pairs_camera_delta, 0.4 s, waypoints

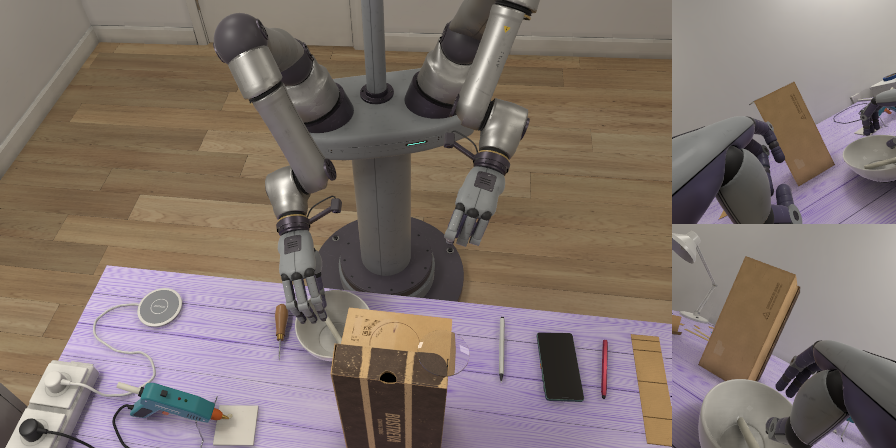R -31 159 1175, 29 92 27, -11 32 -94, 36, tips 16 25 137, 25 77 138, 6 78 138, -14 78 134. L 213 40 1129, -25 88 40, 26 -34 90, 9, tips 17 -29 113, 25 -73 114, 6 -36 99, -11 -30 88. Camera 1095, -9 -64 -76

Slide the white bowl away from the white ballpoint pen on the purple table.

R: position x=+29 y=-35 z=+4 rotation rx=+0.0 ry=+2.9 rz=+15.4 grip=-1 thumb thumb_x=+0 thumb_y=+0 thumb_z=+0 index index_x=+0 index_y=+0 index_z=+0 middle middle_x=+0 middle_y=+0 middle_z=+0 ring ring_x=+0 ring_y=+0 ring_z=+0 | L: position x=+0 y=+0 z=+0 grip=+1 thumb thumb_x=+0 thumb_y=+1 thumb_z=+0 index index_x=+0 index_y=+0 index_z=+0 middle middle_x=+0 middle_y=+0 middle_z=-1 ring ring_x=+0 ring_y=+0 ring_z=+0
